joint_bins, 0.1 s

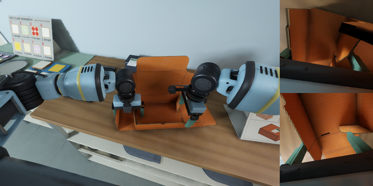R joints 112 31 -95 100 84 -82 -32, 505 -114 67, 8 3 -100, 97 21 8, 102. L joints 101 33 -90 101 80 -85 83, 480 133 14, -1 -2 -100, 25 -97 1, 110. Torso joints 438. Base. Camera 173 17 492, 69 14 -71, 20 -98 0

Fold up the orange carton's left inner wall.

128 128 128 128 128 128 128 237 128 128 128 128 128 128 128 255 128 128 128 128
